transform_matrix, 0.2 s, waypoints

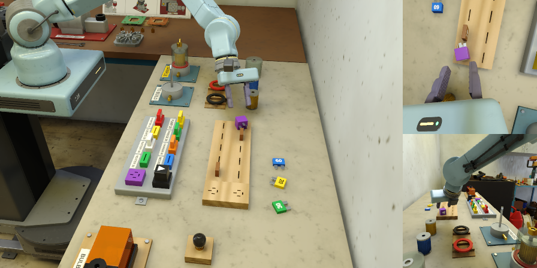R 674 -129 78, 23 -60 -77, -94 -35 -1, 38. Camera 709 -975 620, -11 79 -61, 99 14 0
matrix: 0.263 -0.938 0.225 0.674 -0.723 -0.346 -0.598 -0.129 0.639 -0.006 -0.769 0.078; gripper: 0.038

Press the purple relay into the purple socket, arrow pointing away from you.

matrix: 0.269 -0.935 0.231 0.676 -0.720 -0.354 -0.596 -0.134 0.639 -0.006 -0.769 0.069
